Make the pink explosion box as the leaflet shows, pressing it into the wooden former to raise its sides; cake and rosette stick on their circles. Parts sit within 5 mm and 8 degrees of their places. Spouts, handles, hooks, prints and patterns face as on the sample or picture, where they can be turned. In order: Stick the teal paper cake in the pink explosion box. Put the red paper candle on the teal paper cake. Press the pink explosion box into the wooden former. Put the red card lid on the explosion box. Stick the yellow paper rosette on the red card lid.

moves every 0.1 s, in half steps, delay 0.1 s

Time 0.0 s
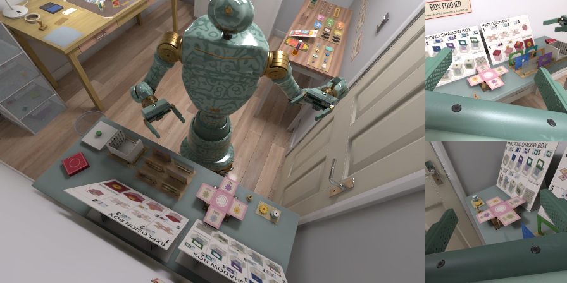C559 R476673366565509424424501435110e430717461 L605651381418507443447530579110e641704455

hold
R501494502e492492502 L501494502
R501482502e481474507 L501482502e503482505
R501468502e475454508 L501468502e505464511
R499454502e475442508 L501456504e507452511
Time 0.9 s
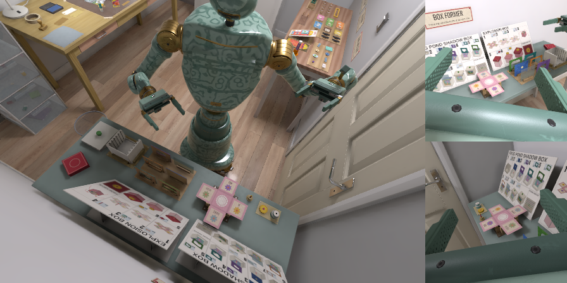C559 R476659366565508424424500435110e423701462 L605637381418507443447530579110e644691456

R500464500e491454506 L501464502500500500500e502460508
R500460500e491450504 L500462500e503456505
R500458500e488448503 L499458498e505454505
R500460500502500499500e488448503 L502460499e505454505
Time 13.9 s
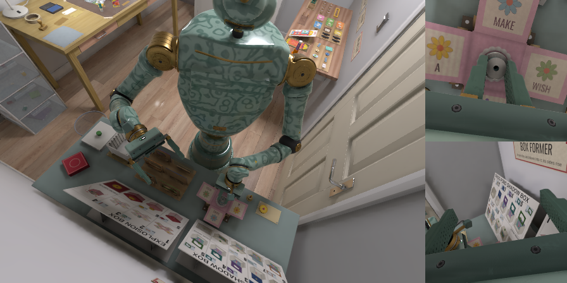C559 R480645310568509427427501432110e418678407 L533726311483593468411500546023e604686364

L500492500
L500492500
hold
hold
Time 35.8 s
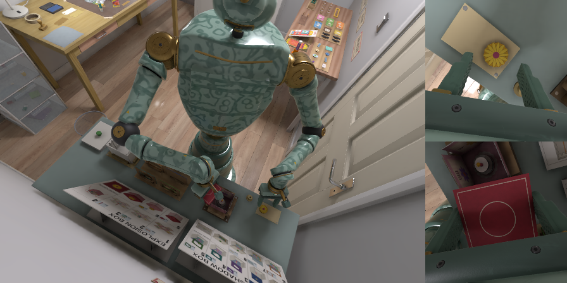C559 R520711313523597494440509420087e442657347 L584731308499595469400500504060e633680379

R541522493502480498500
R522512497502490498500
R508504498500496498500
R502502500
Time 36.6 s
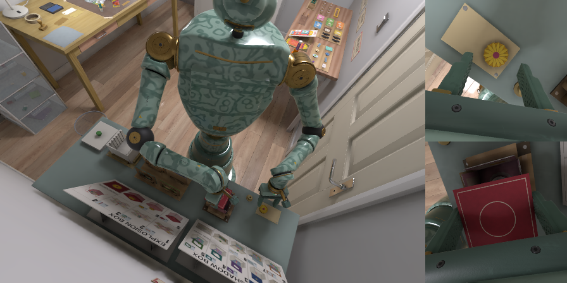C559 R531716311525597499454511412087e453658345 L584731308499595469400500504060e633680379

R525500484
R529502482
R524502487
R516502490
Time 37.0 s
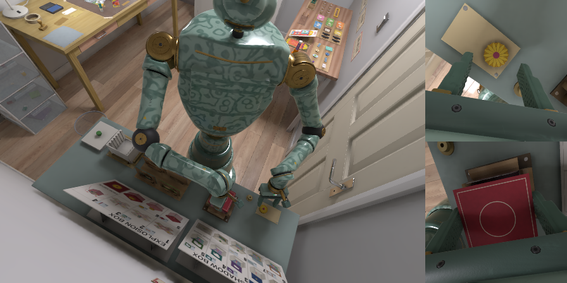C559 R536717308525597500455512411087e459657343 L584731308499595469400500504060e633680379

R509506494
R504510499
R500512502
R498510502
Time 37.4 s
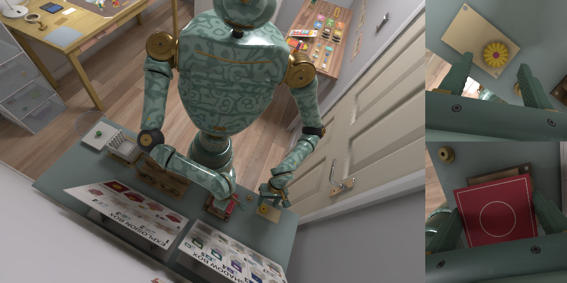C559 R538718306525597500455512411087e462658343 L584731308499595469400500504060e633680379

R495506507
R495502513
R494500518498500500500
R495500517
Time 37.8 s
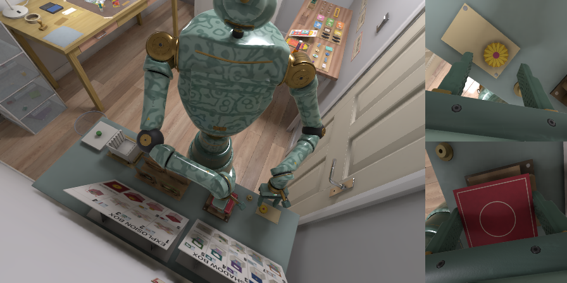C559 R537720308525597500455511411087e461659344 L584731308499595469400500504060e633680379

R498504511496500499500
R498506502493500497500
R500506500491500496500
R502506498489500496500
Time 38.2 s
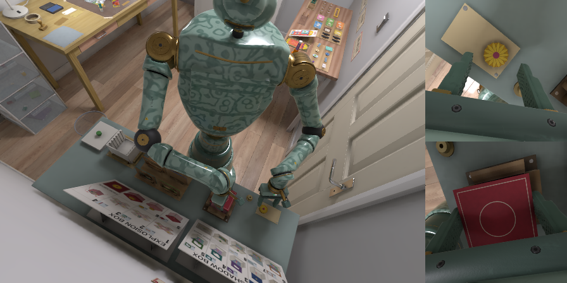C559 R537721310526597496455509411087e458660345 L584731308499595469400500504060e633680379

R501508496489500496500
R501508494489500496500
R502504498493500497500
hold
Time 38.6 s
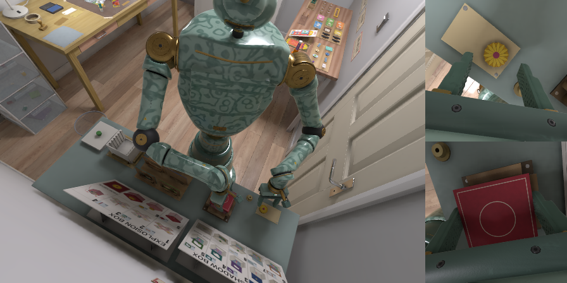C559 R537723309529595488455502411087e456662347 L584731308499595469400500504060e633680379

hold
hold
hold
R500506500496500499500
R500514500494500499500
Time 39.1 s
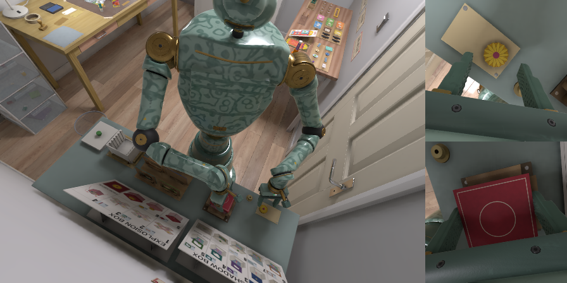C559 R537723309529595487455501411087e456663347 L584731308499595469400500504060e633680379

R500518500496500499500e498504502
R500516502e500498500
R500508500
hold
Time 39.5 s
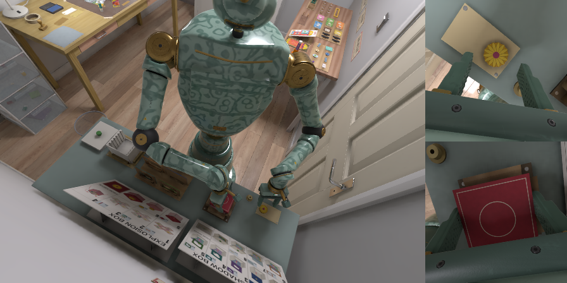C559 R537726309530594484455499411087e456663347 L584731308499595469400500504060e633680379

hold
hold
R498504502
R498500500500500500512
hold
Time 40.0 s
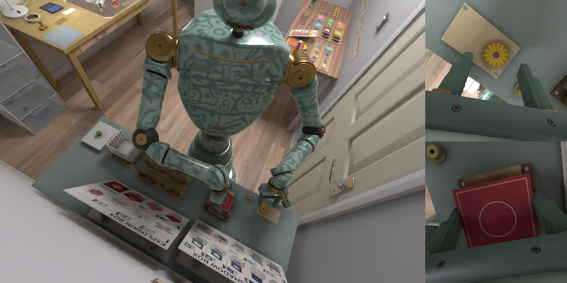C559 R537726309530594484455499411088e456663347 L584731308499595469400500504060e633680379

hold
hold
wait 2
R498490502 L500510498500498500500
R493476506 L499524494
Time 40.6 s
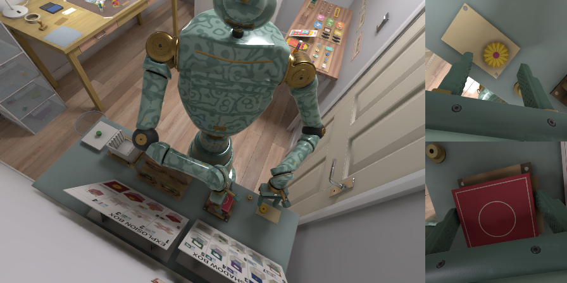C559 R537726309530594484455499411100e456663347 L584731308499595469400500504060e633680379

R482460510 L498532492
R470450514 L498536490
R452456524 L500534490500500498500
R434468535 L499526494500498498476
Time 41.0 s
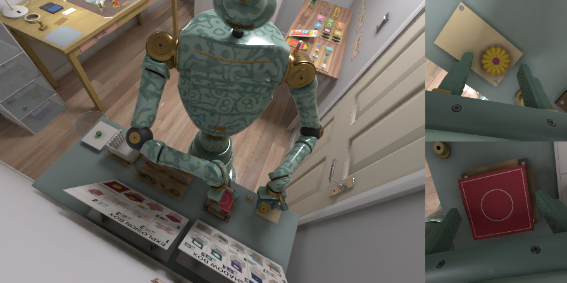C559 R533718311530594484455499411100e450660346 L583737306499595469400500503060e630681379

R423476541 L500512498
R417480544 L500504500
R417482544502500502500
R417482542
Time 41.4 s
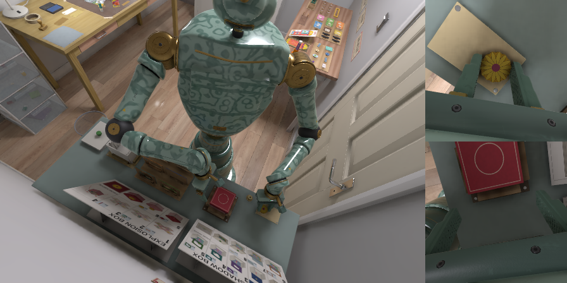C559 R517712319530594483455499411100e432656352 L583741305500595469400501502038e629682378

R417482542
R417482544
R425484541
R434486535502500500500
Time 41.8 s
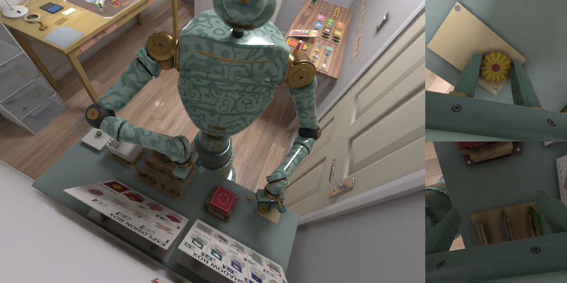C559 R499708328530594484455499411100e415650363 L583741305500595469400501502038e629682378

R454490524
R474494514
R487496507
hold
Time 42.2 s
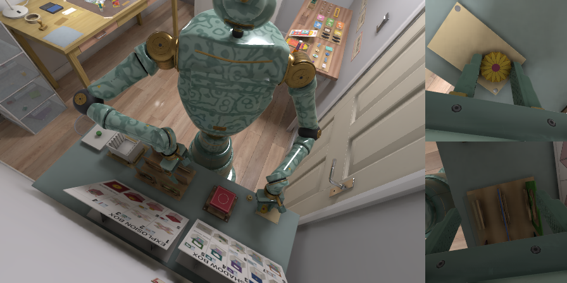C559 R489706334530594484455499411100e406646372 L583741305500595469400501502038e629682378

R500500500
hold
R500500500 L500498500
L500490500
L498476500
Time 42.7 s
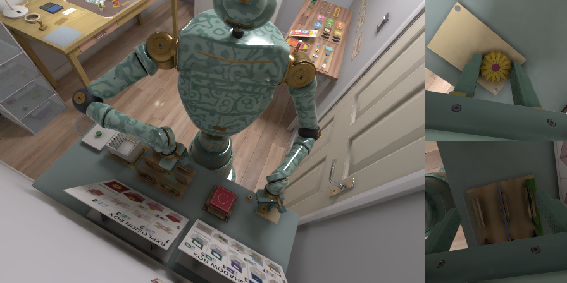C559 R488705334530594485455500411100e406646372 L583741305500595469400501502038e629682378

L492456502500502502500
L482440504500504500500e500496492
L466436505500506500500e489502486
L447440509500510500500e477506478
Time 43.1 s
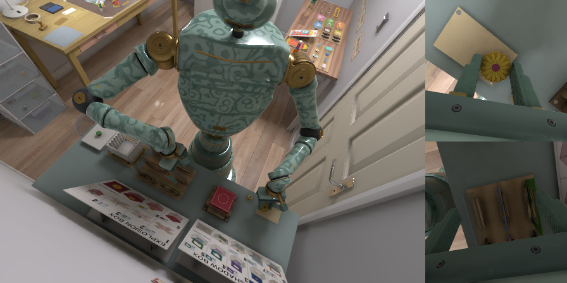C559 R488705334530594485455500411100e406646372 L582732305499595469400501503038e630681377

L429450511500510500500e462512473
L415464514502510500500e445518473
L407474516502510500500e435520473
L405480516500508500500e431518476
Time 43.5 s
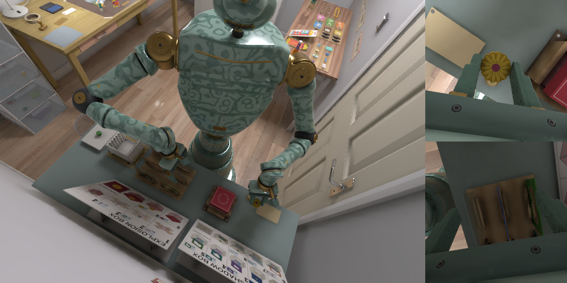C559 R488705334530594485455500411100e406646372 L567721308497595469401500511038e621684372

L403484516500508500500e426516479
L407486516500510500500e426512481
L415486516500510500500e431508484
L425488514500508500500
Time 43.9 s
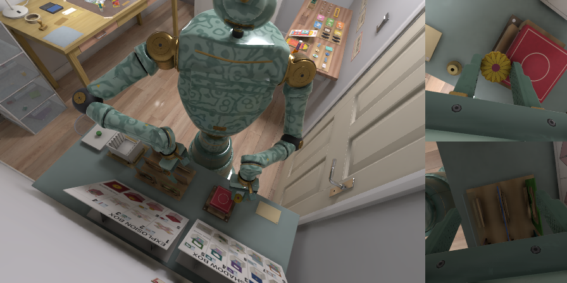C559 R488705334530594485455500411100e406646372 L548718311496595469401501517038e606687367

L447490509500506500500
L469494507
L487498505
hold
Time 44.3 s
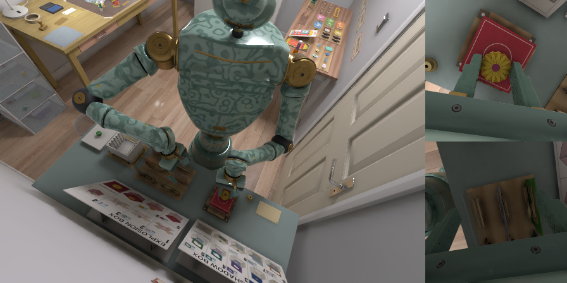C559 R488705334530594485455500411100e406646372 L534715313494595470403501522038e596687365

hold
hold
L499506496500502500500
L500514492500504500500
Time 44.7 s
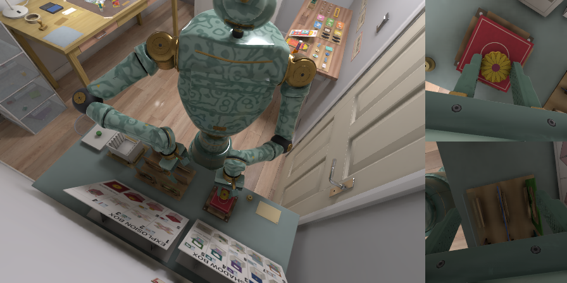C559 R488705334530594485455500411100e406646372 L533715313494595470403501522038e595687365

L502518489
L500520490498502500500
L499518494
L502514500
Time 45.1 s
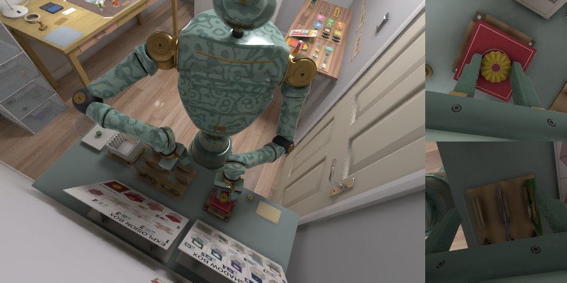C559 R488705334530594485455500411100e406646372 L533720311493595469403501524038e597687363

L502512502
L500510500
L500508500
hold
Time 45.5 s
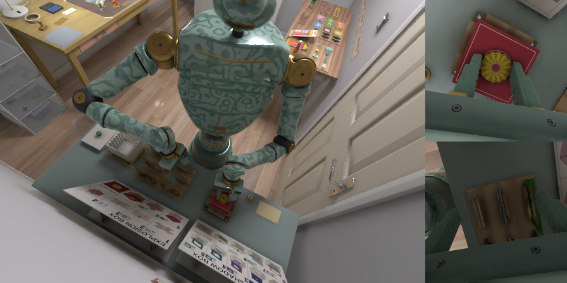C559 R488705334530594485455500411100e406646372 L533721311493595469403501525038e598687364

hold
L500502500
L500498500
L500494500
L500490500
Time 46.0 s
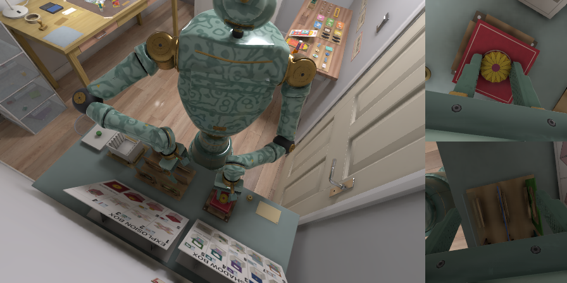C559 R488706334530594485455500411100e406646372 L533721311493595469403501525038e598687364

hold
hold
L500498502
hold
L500500500
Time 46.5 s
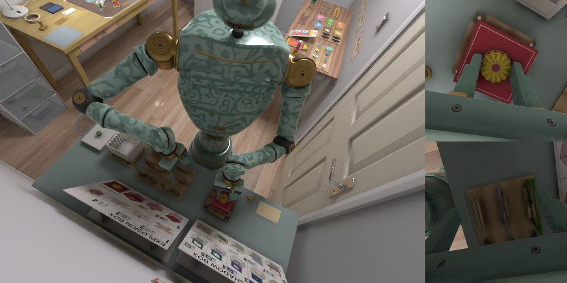C559 R488705334530594485455500411100e406646372 L533720311493595469403501525038e597687363

L500506500
L500510500
L500512502
L500510502
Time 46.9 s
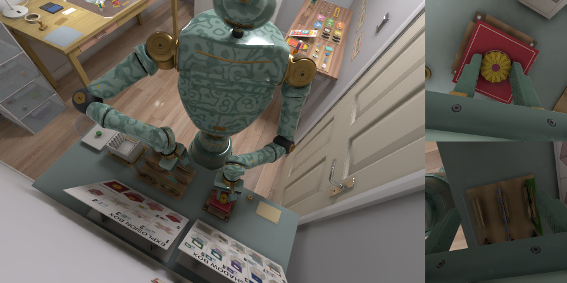C559 R488705334530594485455500411100e406646372 L533721311493595469403501525038e597687363

L500512502
hold
hold
L500504502
L500498502
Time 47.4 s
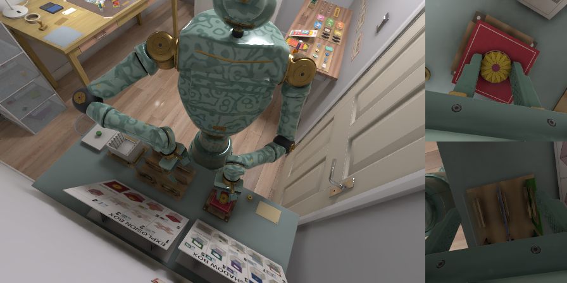C559 R488705334530594485455500411100e406646372 L533722311493595468403501524038e598687364

L500494502
L500488500
L500490500
hold
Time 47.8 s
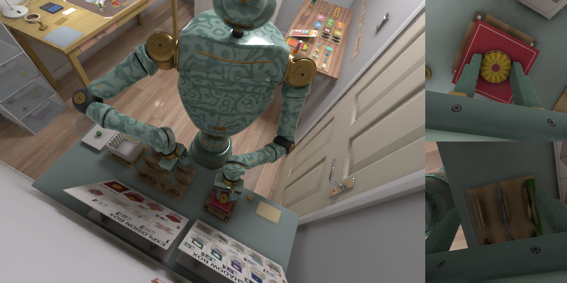C559 R488705334530594485455500411100e406646372 L533720311493595469403501525038e597687363

hold
L500504502
L500508502500500500516
hold
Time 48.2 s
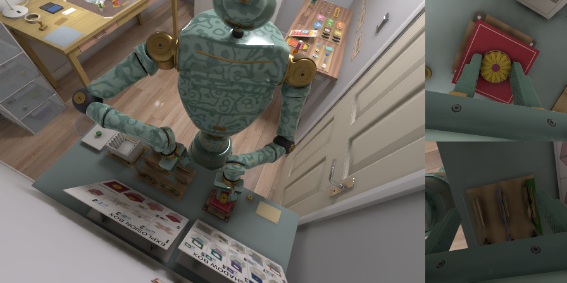C559 R488705334530594485455500411100e406646372 L533721311493595469403501525041e597687363

hold
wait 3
L501488504
L504476507500500500526
L509458514e495504507
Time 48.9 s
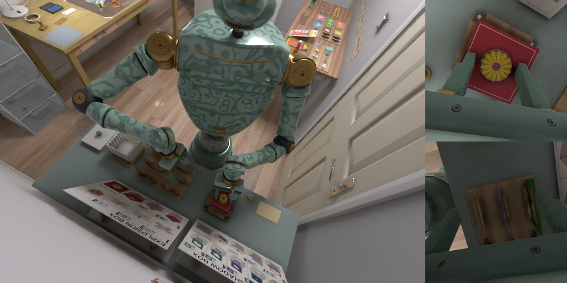C559 R488705334530594485455500411100e406646372 L533720311493595469403501524054e598687363

L522444518e498506511
L546442515
L568448512502500500500
L574456511
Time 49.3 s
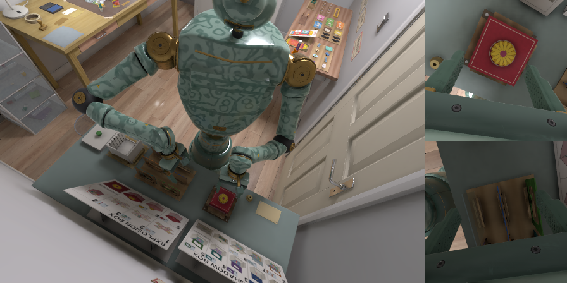C559 R488705334530594485455500411100e406646372 L539709314493595469403501525080e599688365

L569462508e557486498
L550472506e555480488
L531484502e540480487
L515494501e521488493
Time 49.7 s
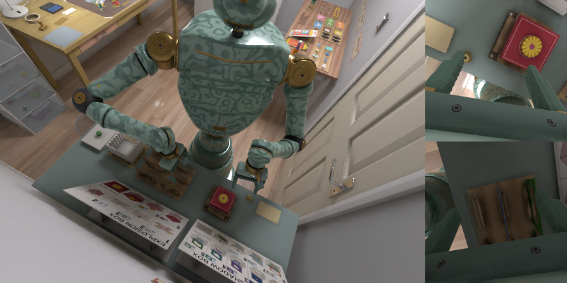C559 R488705334530594485455500411100e406646372 L553701316493595469403501525080e610685365

hold
hold
hold
hold
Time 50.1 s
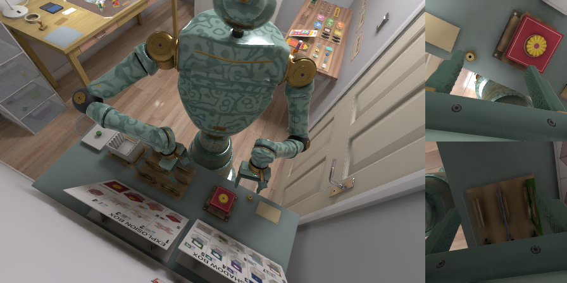C559 R488705334530594485455500411100e406646372 L554700316493595470403501525080e613683364

hold
L500498500
hold
hold
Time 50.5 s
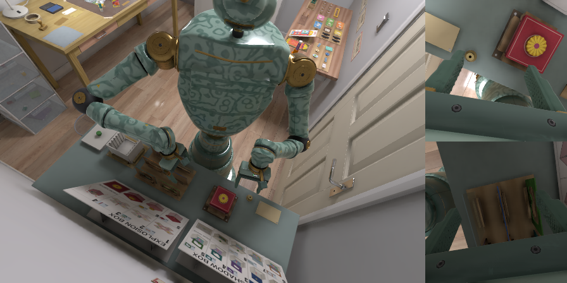C559 R488705334530594485455500411100e406646372 L554700316493595470403501525080e613683364

hold
hold
hold
hold
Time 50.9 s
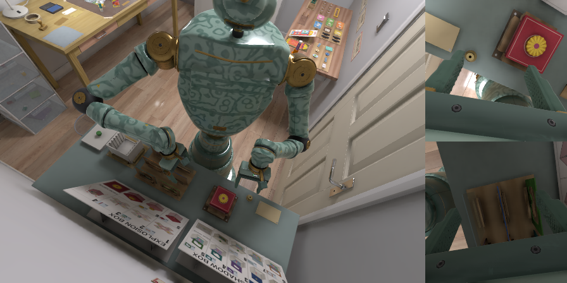C559 R488705334530594485455500411100e406646372 L554700316493595470403501525080e613683364

done
